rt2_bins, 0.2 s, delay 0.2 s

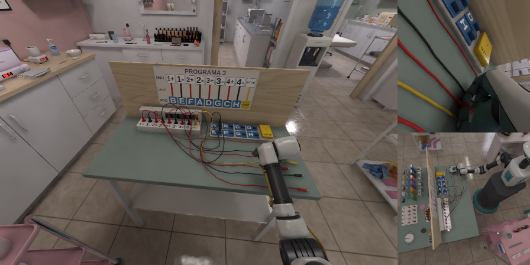R 556 -431 -2, -7 -37 -93, 98 -19 1, 0, tips 17 38 104, 19 57 107, 7 43 71, -10 40 63, -21 40 56. Base. Head -6 35. Camera 141 -12 567, 74 -8 -67, -10 -99 1

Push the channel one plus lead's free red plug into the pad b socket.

0 138 129 148 151 109 111 255 128 126 130 127 129 130 128 128 126 128 129 126 127 128 127 128 128 128 128 128
